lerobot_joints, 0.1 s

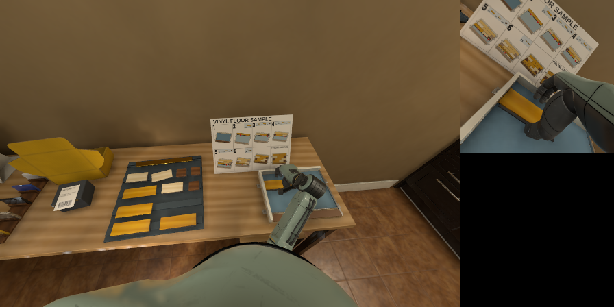R joints 15 12 105 29 -82 -38, 632 -25 906, 12 6 -99, 88 46 13, 61, tips 20 16 148, 31 96 150, 8 96 150, -14 49 78. Torso joints 677. Base. Head 23 49. Camera 103 31 1655, 61 26 -75, 39 -92 0
{"j1.pos": 15.1, "j2.pos": 11.6, "j3.pos": 104.7, "j4.pos": 29.1, "j5.pos": -81.6, "j6.pos": -38.1, "grip.pos": 53, "thumb_x.pos": 20.0, "thumb_y.pos": 15.7, "thumb_z.pos": 148.4, "index_x.pos": 30.5, "index_y.pos": 96.1, "index_z.pos": 149.8, "middle_x.pos": 8.4, "middle_y.pos": 96.3, "middle_z.pos": 149.8, "ring_x.pos": -13.5, "ring_y.pos": 48.6, "ring_z.pos": 78.3, "t1.pos": 677.0, "forward.pos": 0.0, "left.pos": 0.0, "turn_left.pos": 0.0, "pan.pos": 22.8, "tilt.pos": 48.6}

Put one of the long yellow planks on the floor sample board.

{"j1.pos": 18.5, "j2.pos": 8.2, "j3.pos": 105.4, "j4.pos": 37.7, "j5.pos": -74.2, "j6.pos": -43.6, "grip.pos": 54, "thumb_x.pos": 19.0, "thumb_y.pos": 15.7, "thumb_z.pos": 148.4, "index_x.pos": 30.5, "index_y.pos": 96.2, "index_z.pos": 149.8, "middle_x.pos": 8.4, "middle_y.pos": 96.2, "middle_z.pos": 149.8, "ring_x.pos": -13.3, "ring_y.pos": 48.2, "ring_z.pos": 79.5, "t1.pos": 677.0, "forward.pos": 0.2, "left.pos": 0.0, "turn_left.pos": 0.0, "pan.pos": 22.8, "tilt.pos": 48.6}
